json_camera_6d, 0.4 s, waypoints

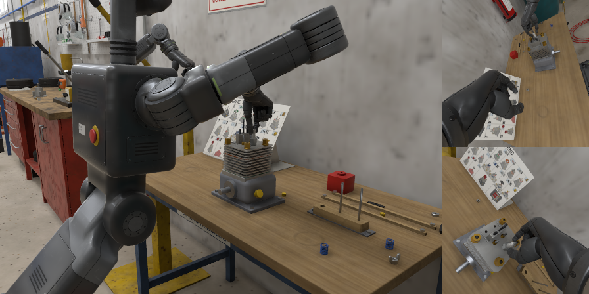R 103 -57 1167, 1 97 23, 51 -20 83, 8, tips 15 30 124, 15 64 126, 6 43 74, -10 40 64, -21 39 59. L -145 -239 1447, 1 97 24, -92 -9 38, 15, tips 15 -26 124, 15 -68 125, 7 -43 74, -10 -40 66, -22 -39 60. Base. Camera 1233, -1 -97 -24
{"right": {"position": [0.103, -0.057, 1.167], "rotation": [-0.858, -0.111, 0.502, 0.514, -0.204, 0.833], "gripper": 0.008, "thumb": [0.015, 0.030, 0.124], "index": [0.015, 0.064, 0.126], "middle": [0.006, 0.043, 0.074], "ring": [-0.010, 0.040, 0.064], "little": [-0.021, 0.039, 0.059]}, "left": {"position": [-0.145, -0.239, 1.447], "rotation": [-0.394, 0.220, -0.893, -0.919, -0.087, 0.384], "gripper": 0.015, "thumb": [0.015, -0.026, 0.124], "index": [0.015, -0.068, 0.125], "middle": [0.007, -0.043, 0.074], "ring": [-0.010, -0.040, 0.066], "little": [-0.022, -0.039, 0.060]}, "base": [0.000, 0.000, 0.000]}

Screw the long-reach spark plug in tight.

{"right": {"position": [0.104, -0.055, 1.168], "rotation": [-0.997, -0.011, 0.077, 0.077, -0.241, 0.967], "gripper": 0.000, "thumb": [0.015, 0.039, 0.122], "index": [0.016, 0.054, 0.123], "middle": [0.006, 0.044, 0.073], "ring": [-0.010, 0.040, 0.065], "little": [-0.021, 0.039, 0.059]}, "left": {"position": [-0.145, -0.239, 1.447], "rotation": [-0.394, 0.220, -0.892, -0.919, -0.088, 0.384], "gripper": 0.014, "thumb": [0.016, -0.026, 0.124], "index": [0.015, -0.068, 0.125], "middle": [0.006, -0.044, 0.074], "ring": [-0.010, -0.040, 0.066], "little": [-0.021, -0.039, 0.060]}, "base": [0.000, 0.000, 0.000]}
